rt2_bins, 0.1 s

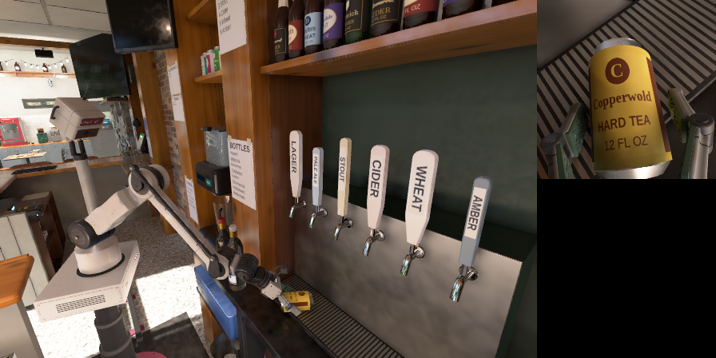R 809 -477 45, 70 -18 -70, -25 -97 0, 84. Base. Camera 493 -1209 782, 28 92 -28, 95 -30 -4

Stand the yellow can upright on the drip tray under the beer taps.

0 128 128 128 132 142 128 85 128 128 128
